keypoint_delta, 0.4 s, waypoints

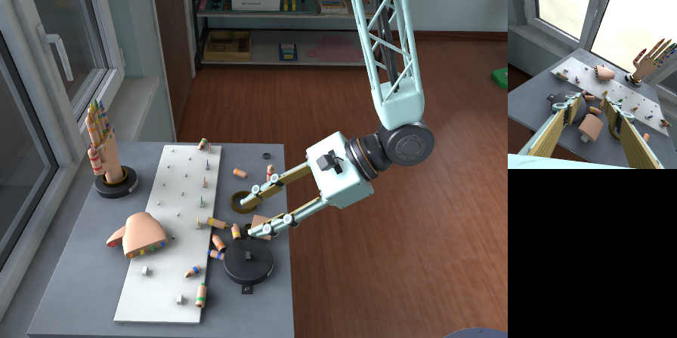R 11 658 576, -80 60 -4, -24 -25 94, 60. Base. Camera 1544, 0 67 74, 100 -1 0

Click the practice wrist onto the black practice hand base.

R550516497486503549557536556 B500500500
